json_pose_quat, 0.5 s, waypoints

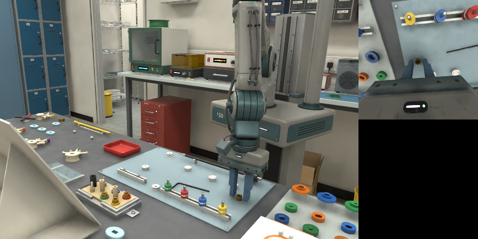R 422 284 17, 0 0 -100, 29 -96 0, 26. Camera 922 724 385, -56 -79 -27, -82 57 2
{"arm": {"position": [0.422, 0.284, 0.017], "rotation": [0.001, 0.989, 0.146, 0.002], "gripper": 0.026}}

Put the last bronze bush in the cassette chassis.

{"arm": {"position": [0.421, 0.284, 0.028], "gripper": 0.000}}
